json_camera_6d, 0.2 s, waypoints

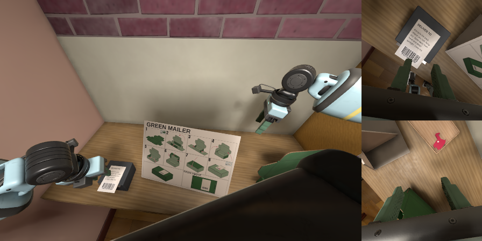R 333 20 510, -11 70 70, 43 -60 67, 67. L -293 201 445, -2 52 85, 95 -26 18, 36. Base. Camera 634, 0 -75 -67
{"right": {"position": [0.333, 0.020, 0.510], "rotation": [-0.894, -0.378, 0.239, 0.434, -0.600, 0.672], "gripper": 0.067}, "left": {"position": [-0.293, 0.201, 0.445], "rotation": [-0.311, -0.813, 0.492, 0.950, -0.256, 0.177], "gripper": 0.036}, "base": [0.000, 0.000, 0.000]}

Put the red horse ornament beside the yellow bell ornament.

{"right": {"position": [0.313, 0.005, 0.573], "rotation": [-0.920, -0.336, 0.203, 0.378, -0.620, 0.688], "gripper": 0.067}, "left": {"position": [-0.293, 0.201, 0.445], "rotation": [-0.311, -0.813, 0.492, 0.950, -0.257, 0.176], "gripper": 0.036}, "base": [0.000, 0.000, 0.000]}
